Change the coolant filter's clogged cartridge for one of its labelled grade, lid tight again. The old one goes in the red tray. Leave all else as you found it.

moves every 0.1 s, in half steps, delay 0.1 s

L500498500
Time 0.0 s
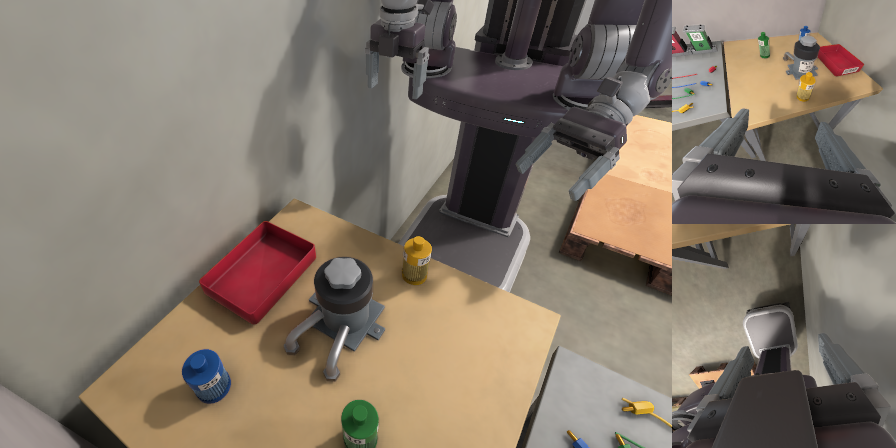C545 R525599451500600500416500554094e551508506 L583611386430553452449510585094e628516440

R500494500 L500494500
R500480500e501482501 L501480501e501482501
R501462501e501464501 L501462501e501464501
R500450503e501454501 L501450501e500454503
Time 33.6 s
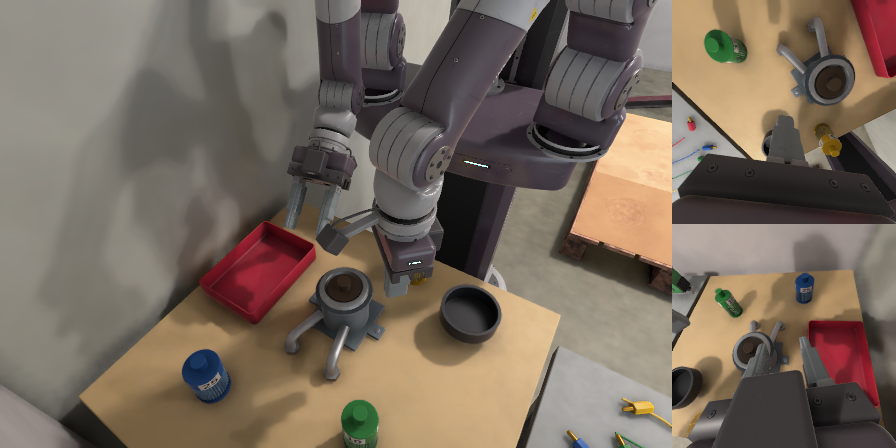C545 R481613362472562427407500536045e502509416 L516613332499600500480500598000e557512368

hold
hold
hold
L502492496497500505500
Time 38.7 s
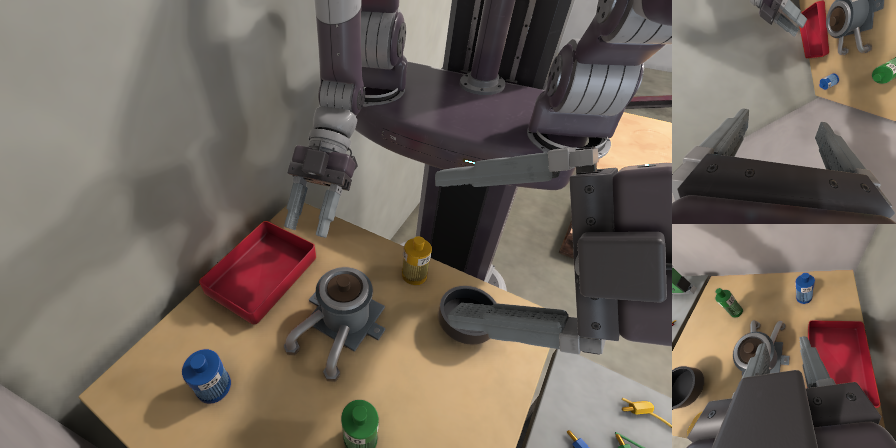C545 R481613362472562427407500536045e502509416 L520555301419542542509579439094e581518343

R546502492509504476500
R566506487515506466490
R583508483521508457500
R593508482527512455500
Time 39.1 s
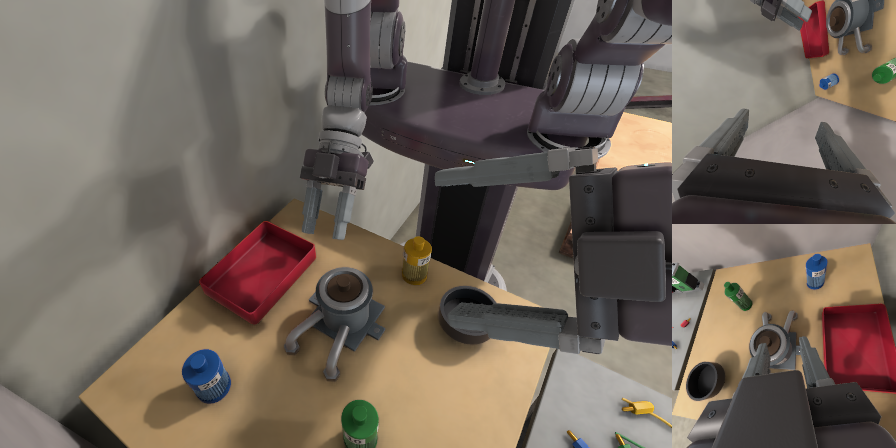C545 R490614360481571432409513539034e506506416 L520555301419542542509579439094e581518343

R599508482534516457500
R602508482538520461500
R595508483540526470500
R595506483543530476500
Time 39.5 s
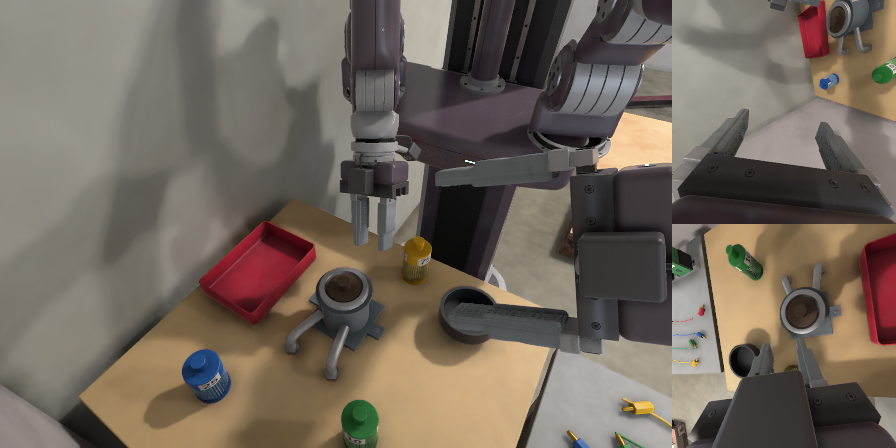C545 R511616356499588452421529555035e513503415 L520555301419542542509579439094e581518343

R602504485545532482500
R600504486545532490500
R586504488540530497500
R569502490533526501500
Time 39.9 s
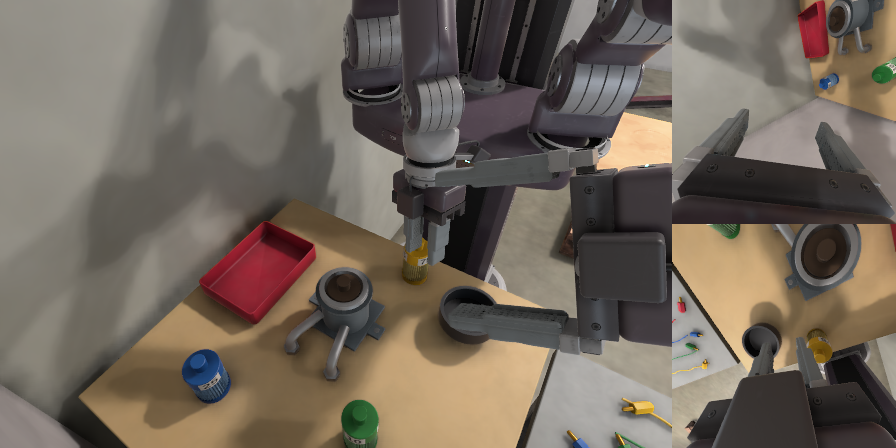C545 R533617352502599486443513581035e524509403 L520555301419542542509579439094e581518343

R547500493521520503500
R527500497511512501500
R511500501504506499500
hold
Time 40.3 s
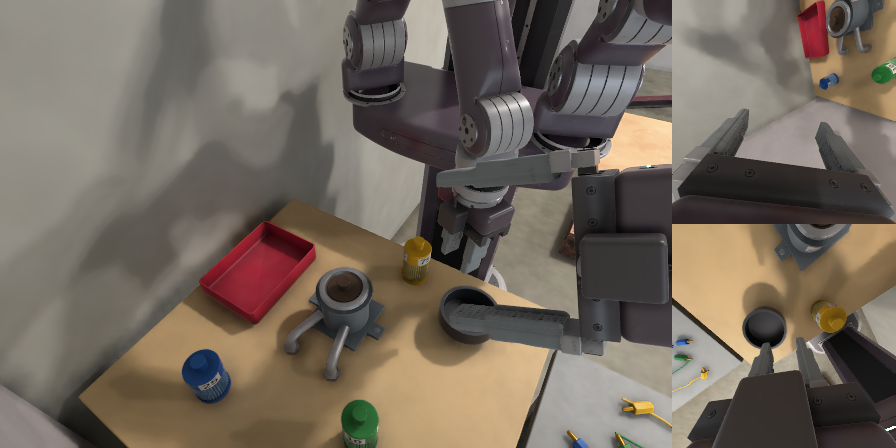C545 R542618350499600499453500588035e528512399 L520555301419542542509579439094e581518343

R501500501500500500500
hold
R499498501
R499498501
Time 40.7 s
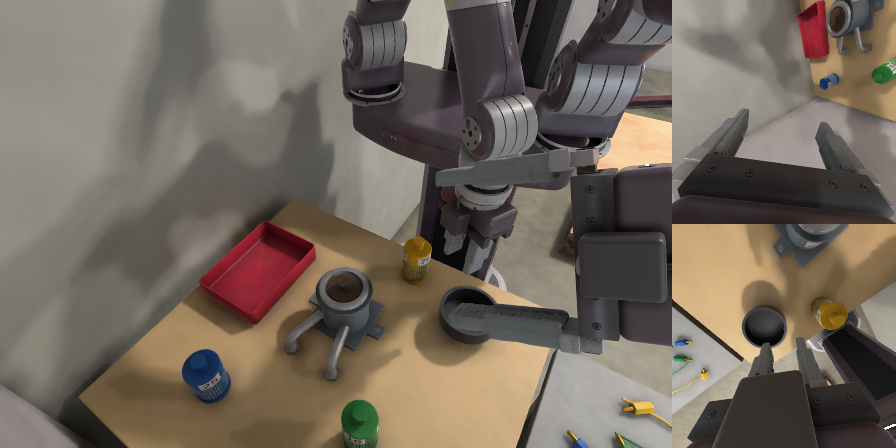C545 R543618350500600500454500589035e529513398 L520555301419542542509579439094e581518343

R500506503
R500516503
R500530503
R499540501
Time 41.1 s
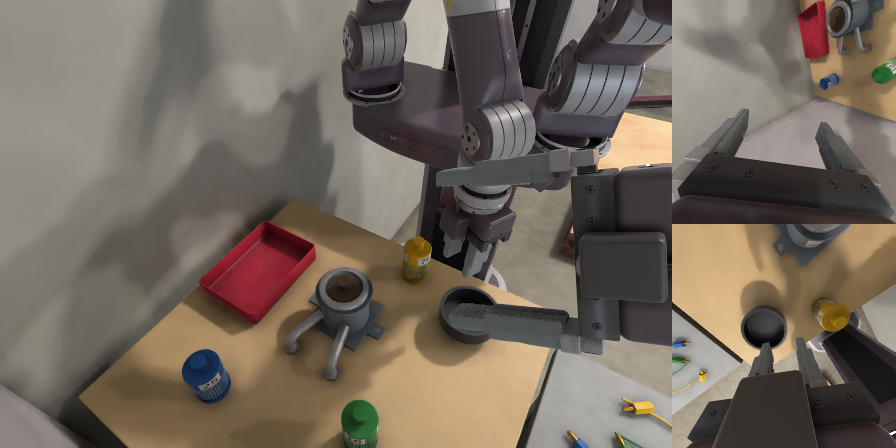C545 R543621350500600500454500589035e529514398 L520555301419542542509579439094e581518343

R497544503
R499540501499500499500
R500528503
R500514503
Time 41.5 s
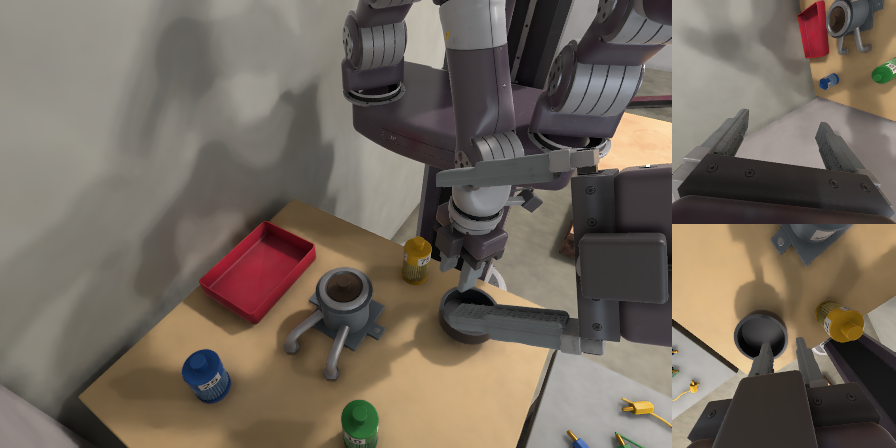C545 R542630350500600500454500589035e530519393 L520555301419542542509579439094e581518343

R500506503
hold
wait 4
R498498504
hold
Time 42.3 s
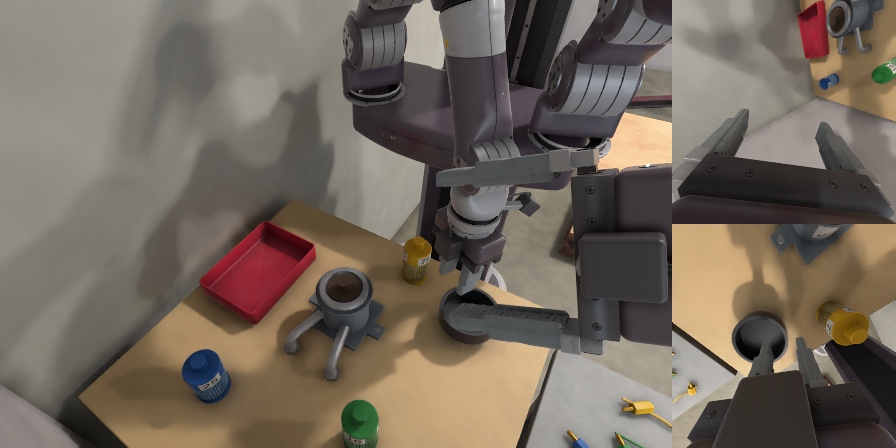C545 R542631350500600500454500589035e530520392 L520555301419542542509579439094e581518343

hold
hold
R500504503
R500512503
R500522503
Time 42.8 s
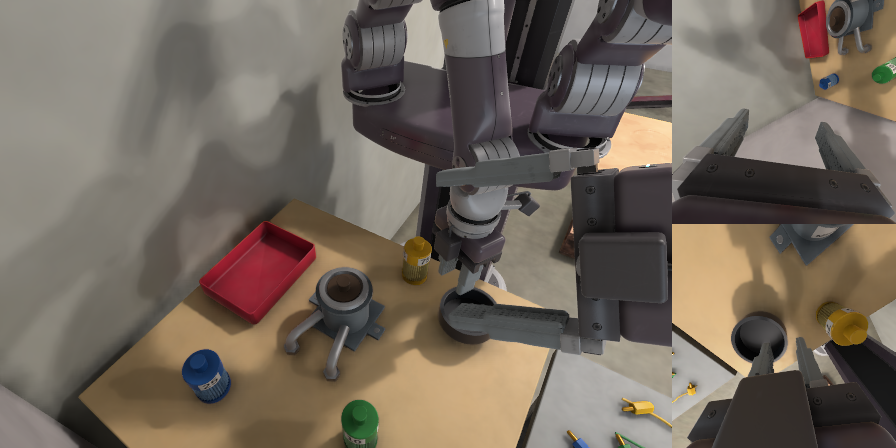C545 R542632351500600500454500589035e530521392 L520555301419542542509579439094e581518343

R500532503
R501536504
R501534504500500500500
R500522503
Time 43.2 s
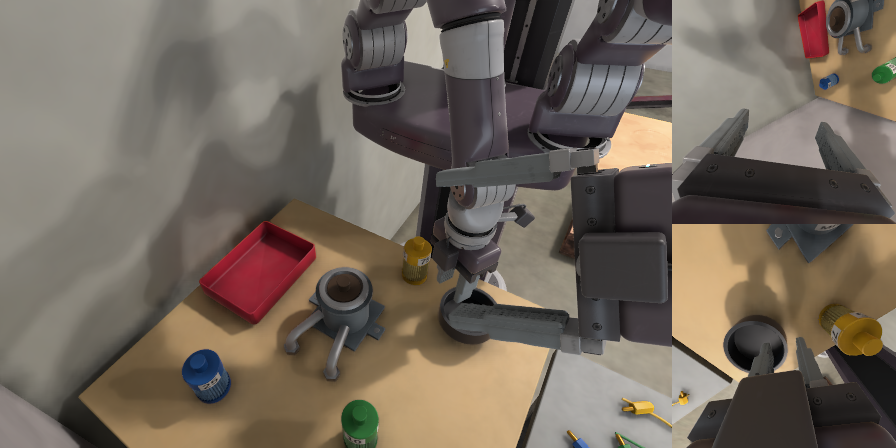C545 R542638351500600500454500589035e531524389 L520555301419542542509579439094e581518343

R500514503
hold
hold
hold
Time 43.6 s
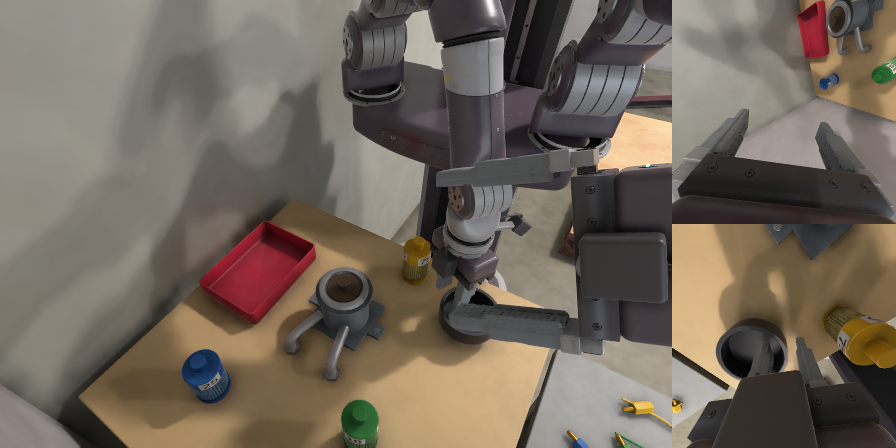C545 R543642351500600500454500589035e532527388 L520555301419542542509579439094e581518343

R499498501500500500466
hold
hold
R500500503
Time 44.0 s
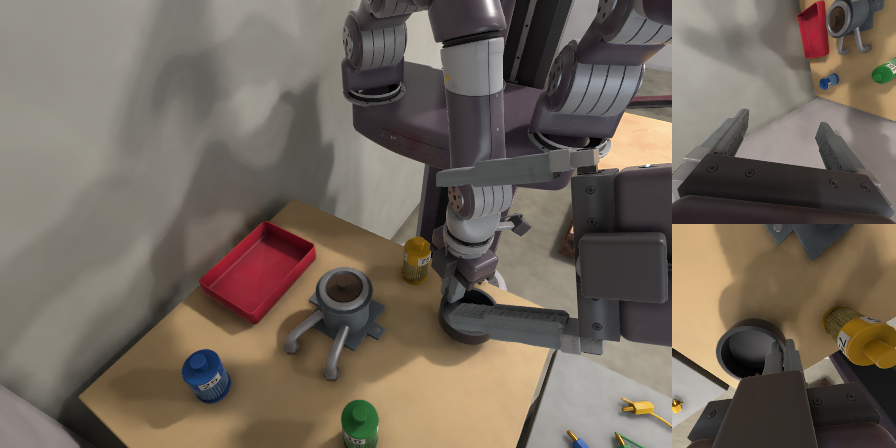C545 R542642351500600500454500589007e532527388 L520555301419542542509579439094e581518343

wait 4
R500494503
R500488503
R500470500
R500452500
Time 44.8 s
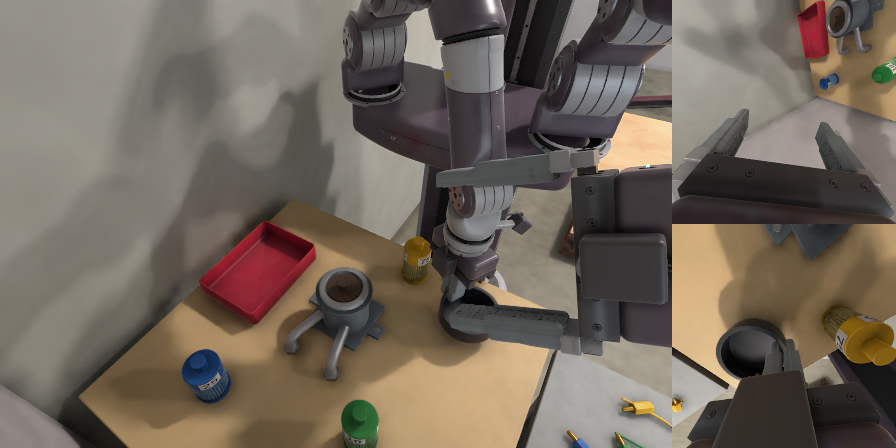C545 R542641351500600501454499589007e532526388 L520555301419542542509579439094e581518343

R499428501
R499410501
R500398500
R500394500
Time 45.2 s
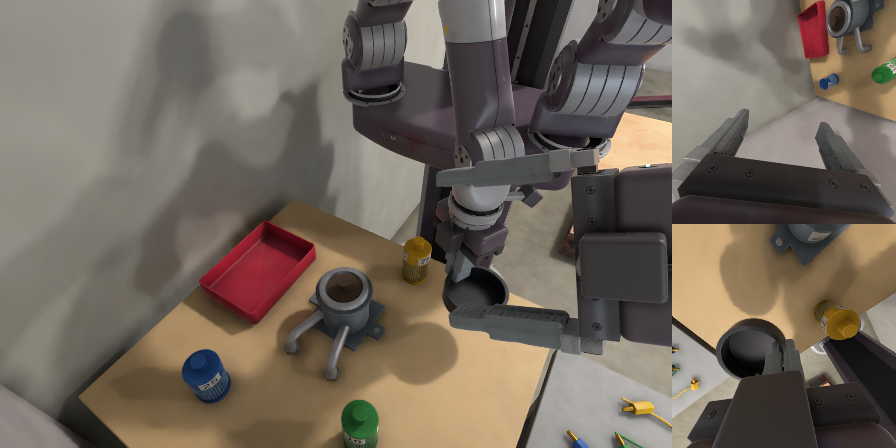C545 R542625351500600500454500589007e530517394 L520555301419542542509579439094e581518343

R501406501
R500424500
R499450501
R499472501
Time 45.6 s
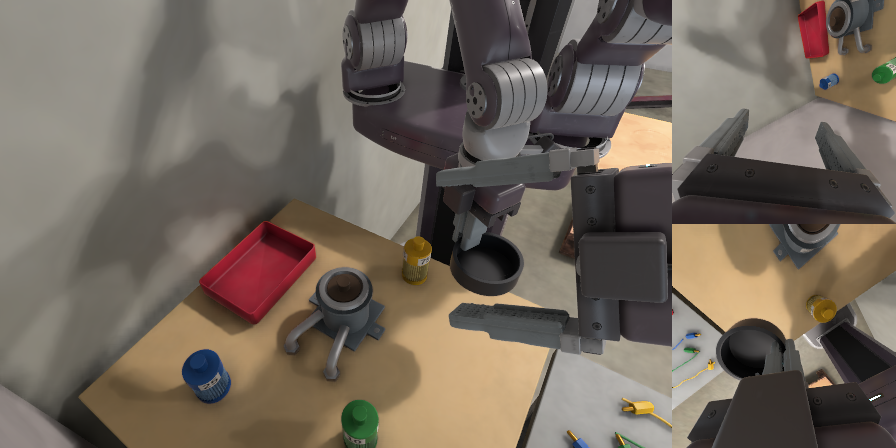C545 R542606351500600501454499589007e527507404 L520555301419542542509579439094e581518343

R501486501
hold
hold
hold
R492494497493502498500
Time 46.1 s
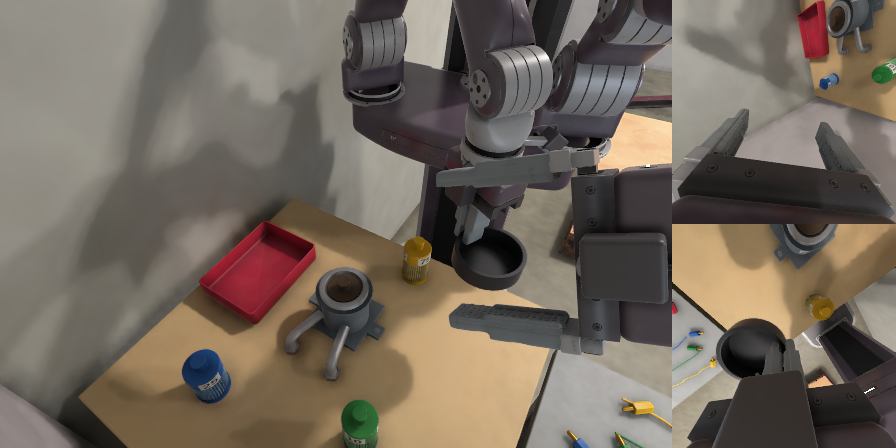C545 R543605351500600501454499589007e527507404 L520555301419542542509579439094e581518343

R485490489486504496500
R477484477473506494500
R468478467461510492500
R459470459452514491500
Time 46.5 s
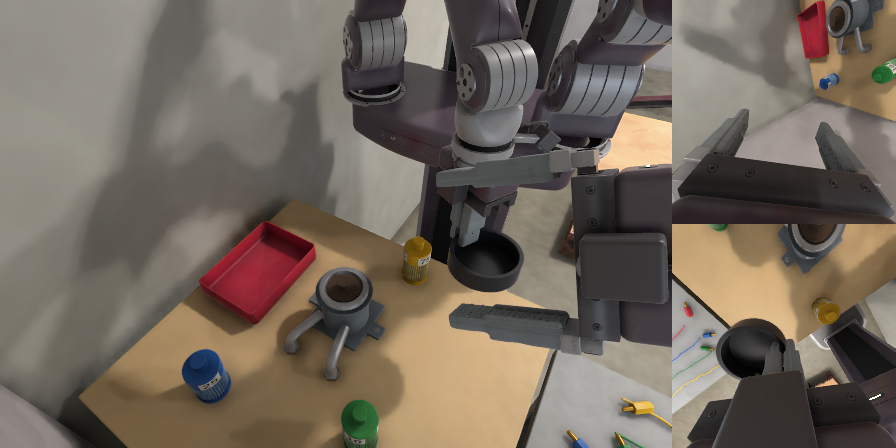C545 R540603348502599490457510590007e525505407 L520555301419542542509579439094e581518343

R451464453447516491500
R448462450444514491500
R445462450445514492500
R456466459456512496500e484510527 Le499500499
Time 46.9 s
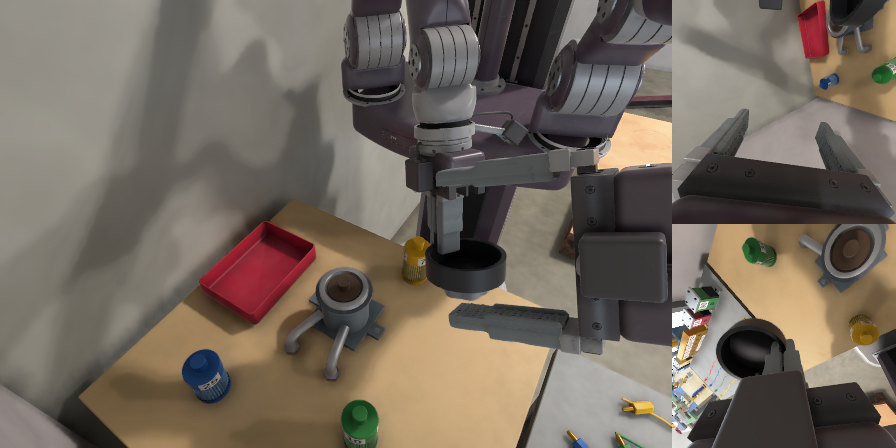C545 R528596336506586449469550581007e518500417 L520555301419542542509579439094e581518343

R468474470466506498500
R472478477470504500500
R472476477470504500500
R462472469462500502500
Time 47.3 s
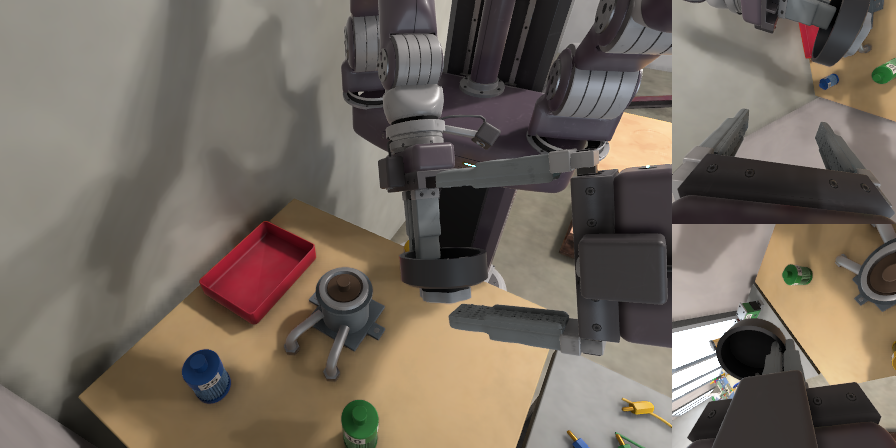C545 R521591329505570429474569567007e515503421 L520555301419542542509579439094e581518343

R454464460451492505500
R452460457448484508500
R454460460450478510500
R458460462450472510500
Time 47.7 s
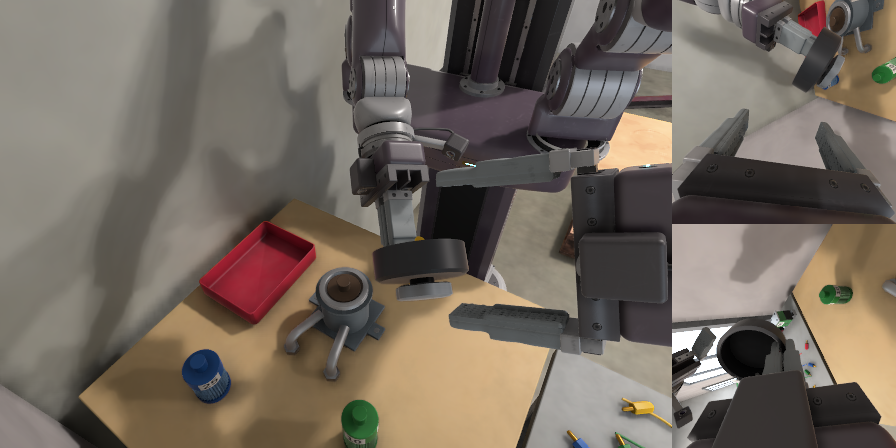C545 R513585321508547412468585542007e512506418 L520555301419542542509579439094e581518343

R461460465449470505500
R465462469449470502500
R468464472450470501500
R472466477452468500500
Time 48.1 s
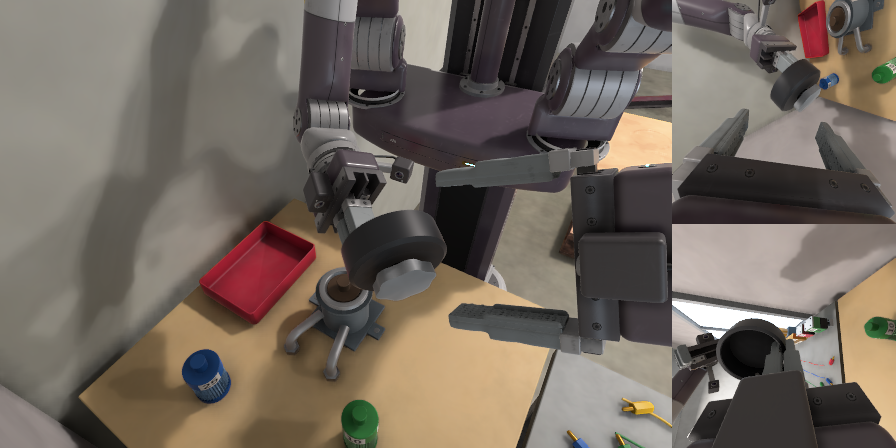C545 R505577313527513405458591501007e501514408 L520555301419542542509579439094e581518343

R473466481452468500500
R475468484452468503500
R479472489451468505500
R482476492451470508500
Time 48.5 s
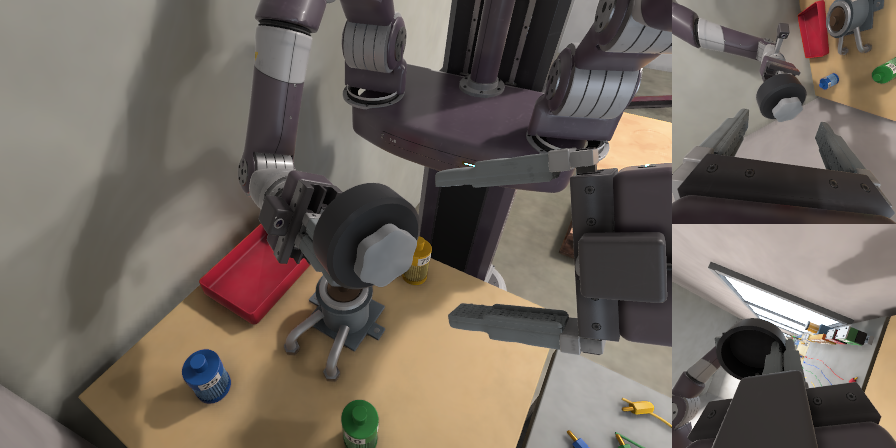C545 R499570308550481415462583459007e489528397 L520555301419542542509579439094e581518343

R485480495452472513500
R487482498457476514500
R490486501461478513500
R496490501471484510500
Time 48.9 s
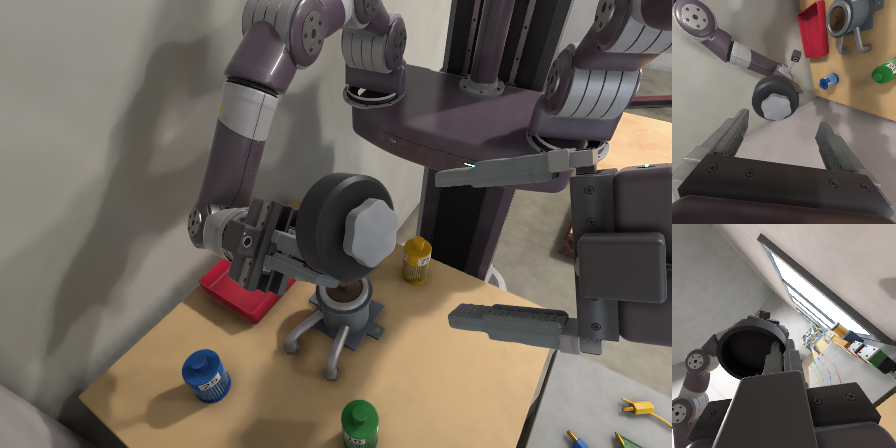C545 R495566307569462439468559426007e480545389 L520555301419542542509579439094e581518343

R497492500481492506500
hold
R500496503
hold
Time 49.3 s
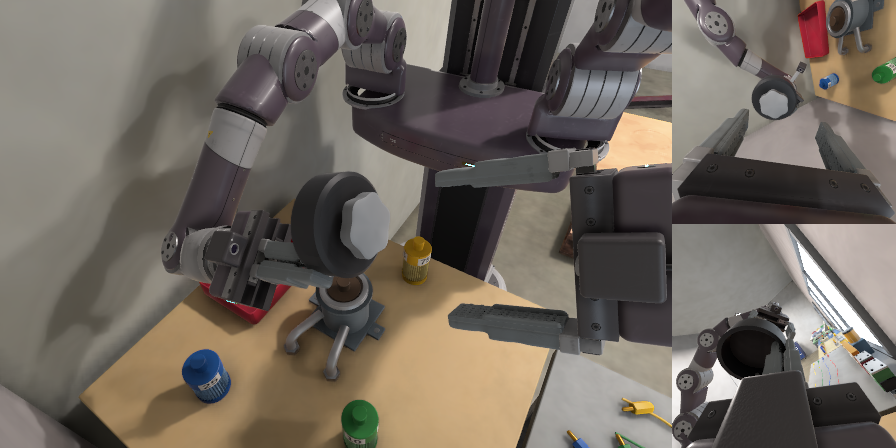C545 R494565306576457451471545416007e478553386 L520555301419542542509579439094e581518343

hold
L491498511500504500500
L482498519500508500500
L473498527500510500500
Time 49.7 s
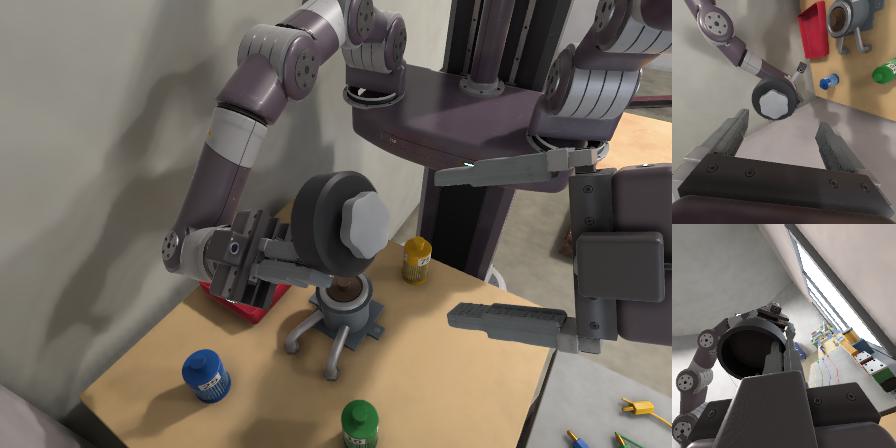C545 R495565306576457451471546416007e478553386 L518555302420542543508579439094e580518343

L470498529500510500500
L474498525499508501500
L482498519499506501500
L491498511
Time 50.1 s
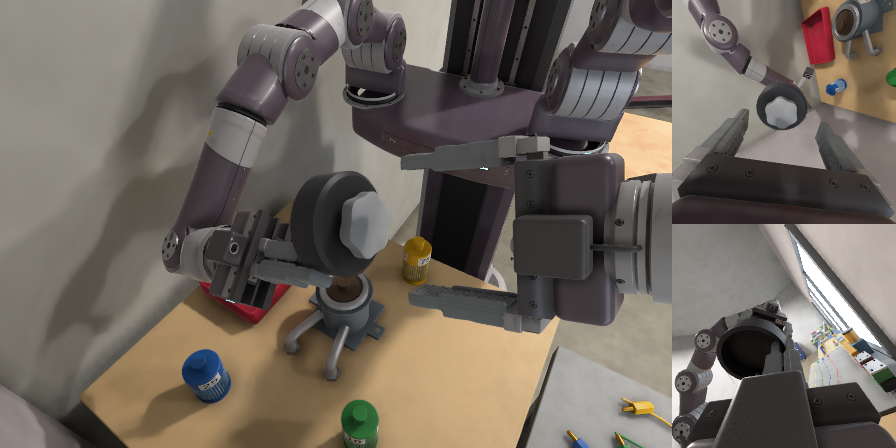C545 R494565306576457451471546416007e478553386 L513555307423542548504579438094e577518344

hold
hold
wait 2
L498498504503498497486
L496498504507496493500
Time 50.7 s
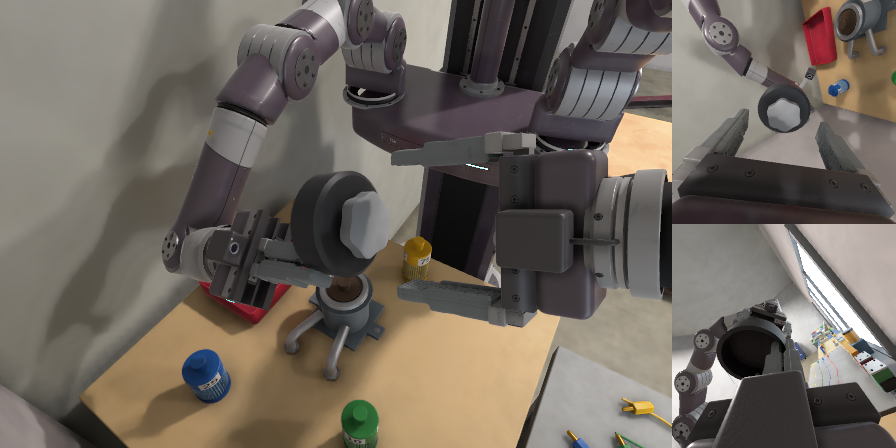C545 R494565306576457451471546416007e478553386 L512555308423542549504579438094e576518344

L494500505513492491500
L491502505519490488500
L488502508524486484500
L487504509527484482500
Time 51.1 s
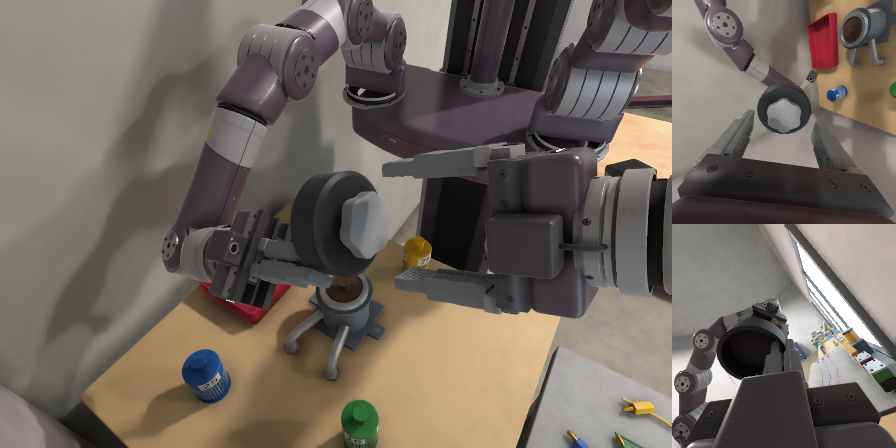C545 R494565306576457451471546416007e478553386 L510556308424542549512584447080e576518344

L487506509527484482500
L485506510524484482500
L484508512521488484500
L484508515516492488500
